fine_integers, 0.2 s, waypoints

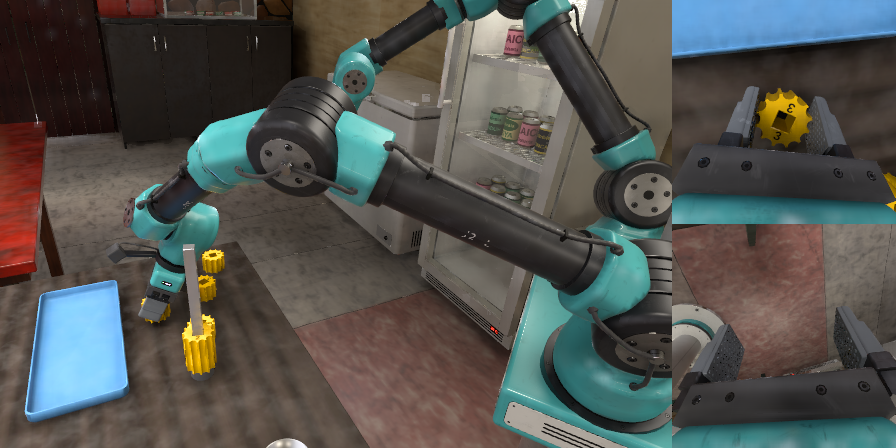R 661 -80 255, 37 10 -93, 80 -55 26, 94. L 783 325 35, 35 29 -89, 63 -78 0, 48. Camera 156 800 602, 40 -79 -46, -88 -48 5
66130,-8000,25501,26245,14439,5732,9400,78335,32528,3507,-27437,-9685,-6606,4822

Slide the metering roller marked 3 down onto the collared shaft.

66111,-8016,25524,26243,14438,5737,9400,77233,32349,7307,-27379,-9800,-6592,3973
